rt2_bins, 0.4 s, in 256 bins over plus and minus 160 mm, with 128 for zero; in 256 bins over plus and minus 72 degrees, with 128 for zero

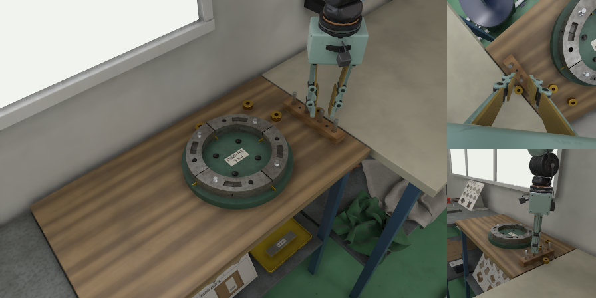R -111 -645 898, 0 0 -100, 69 -73 0, 36. Base. Camera 554 -224 1585, -41 -53 -74, -76 65 -5

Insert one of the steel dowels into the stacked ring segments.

0 128 128 127 128 128 128 255 128 128 128
